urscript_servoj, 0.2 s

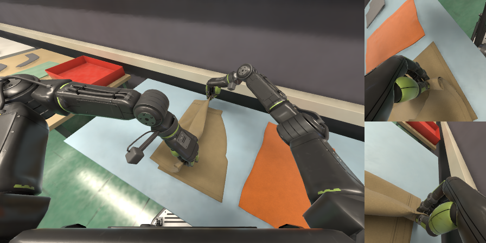R joints 71 28 -55 54 92 -62 -42, 664 -150 949, 9 17 -98, 56 81 19, 0, tips 16 31 124, 21 46 124, 4 46 125, -12 47 122, -27 48 109. L joints 96 30 -91 129 97 -63 -16, 281 8 979, 16 15 -98, 37 91 20, 0, tips 16 -57 121, 20 -71 125, 4 -70 125, -13 -65 122, -28 -68 109. Torso joints 410. Base. Head 0 49. Camera 102 0 1376, 66 0 -75, 0 -100 0
servoj([1.2361, 0.4810, -0.9630, 0.9409, 1.6053, -1.0811, -0.7340]) # right
rq_move(255) # right
set_thumb([0.016, 0.031, 0.124]) # right
set_index([0.021, 0.046, 0.124]) # right
set_middle([0.004, 0.046, 0.125]) # right
set_ring([-0.012, 0.047, 0.122]) # right
set_little([-0.027, 0.048, 0.109]) # right
servoj([1.6801, 0.5193, -1.5837, 2.2445, 1.7011, -1.0965, -0.2859]) # left
rq_move(255) # left
set_thumb([0.016, -0.057, 0.121]) # left
set_index([0.020, -0.071, 0.125]) # left
set_middle([0.004, -0.070, 0.125]) # left
set_ring([-0.013, -0.065, 0.122]) # left
set_little([-0.028, -0.068, 0.109]) # left
set_torso([0.410])
set_base([0.000, 0.000, 0.0000])
set_head([0.0013, 0.8498])

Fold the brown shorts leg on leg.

servoj([1.2166, 0.4978, -0.9451, 0.9531, 1.6248, -1.0786, -0.7607]) # right
set_thumb([0.020, 0.070, 0.104]) # right
set_index([0.018, 0.025, 0.113]) # right
set_middle([0.005, 0.035, 0.119]) # right
set_little([-0.028, 0.049, 0.109]) # right
servoj([1.7058, 0.4252, -1.5760, 2.2026, 1.7319, -1.1297, -0.2277]) # left
set_thumb([0.020, -0.087, 0.101]) # left
set_index([0.020, -0.049, 0.119]) # left
set_middle([0.005, -0.059, 0.122]) # left
set_ring([-0.013, -0.066, 0.122]) # left
set_base([0.000, 0.000, -0.0003])
set_head([0.0029, 0.8498])
